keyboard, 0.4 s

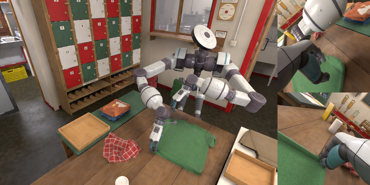R 122 873 729, -7 99 -12, -51 -14 -85, 0, tips 21 46 154, 32 63 155, 6 62 154. L 317 733 1020, 6 100 5, 79 -7 61, 43, tips 21 -26 153, 30 -90 154, 6 -89 154. Base. Camera 902, 1 51 86, 100 -2 0

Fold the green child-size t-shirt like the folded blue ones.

L> a37 f24 w2 k2 j1
